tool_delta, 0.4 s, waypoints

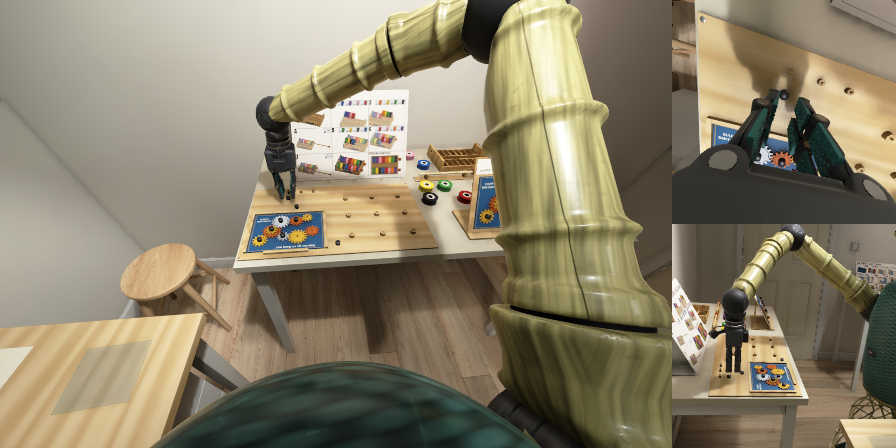R -157 447 610, 0 100 -1, 100 0 9, 23. Camera 1301, 0 70 71, 100 0 0

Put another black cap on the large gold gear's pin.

R514497502500501500500
